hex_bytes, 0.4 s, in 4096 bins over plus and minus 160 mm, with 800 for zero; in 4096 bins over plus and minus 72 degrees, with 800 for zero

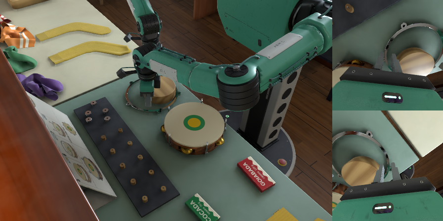R -69 824 1073, 2 100 -1, 1 1 100, 22. L -78 822 874, -2 100 1, 2 -1 100, 22. Base. Camera 877, -1 71 71, 100 1 0

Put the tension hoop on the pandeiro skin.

816825994808818807CD67D67C69B28027EC7FFCD4800800800
